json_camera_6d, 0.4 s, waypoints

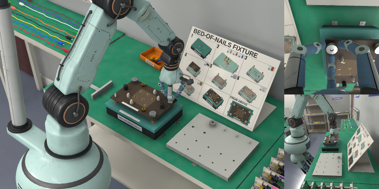R 119 7 1810, 5 77 64, -94 26 -24, 32, tips 0 -24 146, 21 12 146, -21 12 146. Base. Camera 2081, -5 -77 -64
{"arm": {"position": [0.119, 0.007, 1.810], "rotation": [0.349, 0.587, -0.730, -0.936, 0.259, -0.239], "gripper": 0.032, "thumb": [0.000, -0.024, 0.146], "index": [0.021, 0.012, 0.146], "middle": [-0.021, 0.012, 0.146]}, "base": [0.000, 0.000, 0.000]}

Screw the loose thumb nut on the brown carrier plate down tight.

{"arm": {"position": [0.119, 0.007, 1.810], "rotation": [0.389, 0.577, -0.718, -0.919, 0.289, -0.266], "gripper": 0.024, "thumb": [0.000, -0.020, 0.146], "index": [0.017, 0.009, 0.146], "middle": [-0.017, 0.010, 0.146]}, "base": [0.000, 0.000, 0.000]}
